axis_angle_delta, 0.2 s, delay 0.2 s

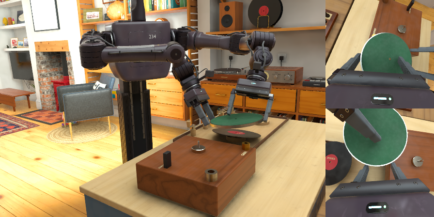R 574 63 903, 49 23 -84, 61 -77 15, 66. L 670 151 933, 28 -50 -82, -78 -62 11, 110. Base. Camera 1414 -478 1202, -89 38 -24, 41 91 -5

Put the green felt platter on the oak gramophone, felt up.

right position: 2.1 -5.0 1.2; rotation: 0.00 0.22 0.98 7.2; gripper: 6.6
left position: 0.3 -5.2 0.2; rotation: -0.26 0.45 0.86 6.3
base: 0.0 0.0 0.0
